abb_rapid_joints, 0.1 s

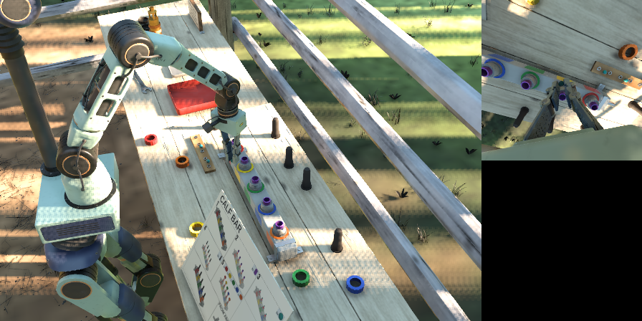R joints 2 29 22 111 -14 42 -16, 472 130 140, 2 2 -100, -69 72 0, 13. Torso joints 396. Base. Camera 309 -1188 1268, 11 75 -65, 98 -19 -5
MoveAbsJ [2.1,28.6,22.0,110.8,-14.1,41.8,-16.1], vmax, fine, tool0;
g_MoveTo 13.1;
Set_torso [395.5];
Set_base [0.0,0.0,0.0];

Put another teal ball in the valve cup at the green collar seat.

MoveAbsJ [5.6,30.8,20.2,105.0,-13.5,46.1,-18.6], vmax, fine, tool0;
g_MoveTo 11.3;
